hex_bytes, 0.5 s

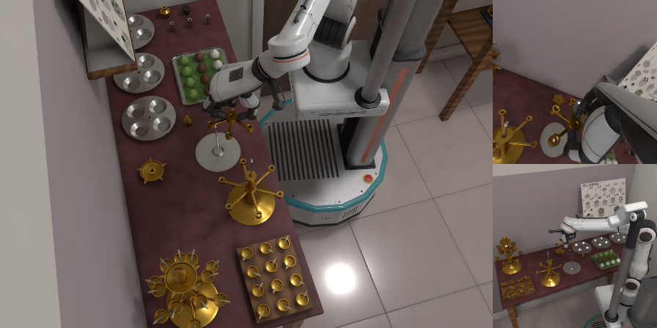R -44 1066 715, -2 100 1, -100 -2 7, 15, tips 24 40 155, 25 88 157, 9 64 89, -14 61 79, -31 59 73. Base. Camera 1358, 0 88 47, 100 0 0

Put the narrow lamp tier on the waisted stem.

CD956072F7F18269E3FF87F880D7F6800800800800800800800800800800800800800800800
